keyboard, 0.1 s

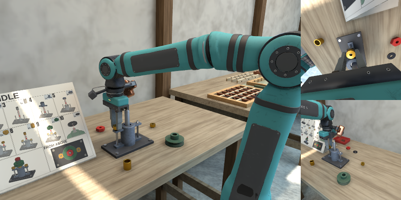R -131 381 871, 0 100 0, -64 0 77, 26. Base. Camera 489, 0 31 95, 100 0 0

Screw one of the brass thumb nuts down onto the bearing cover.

> d1 s1 e3 x26
